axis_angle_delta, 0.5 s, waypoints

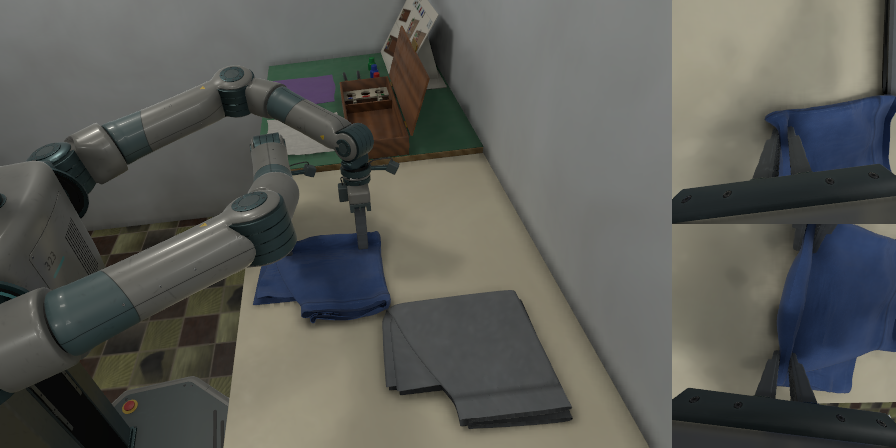R 506 182 19, -2 -18 -98, -13 -97 18, 16. L 690 151 19, -2 -17 -98, -13 -98 17, 14. Base. Camera 539 -703 810, 8 76 -64, 98 -19 -10

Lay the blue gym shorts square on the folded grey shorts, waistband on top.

right position: 0.0 -0.2 0.6; rotation: 0.91 -0.41 0.01 0.6; gripper: 0.8
left position: 0.0 -0.1 0.7; rotation: 0.32 0.64 -0.69 0.2; gripper: 0.7
base: 0.0 0.0 0.0
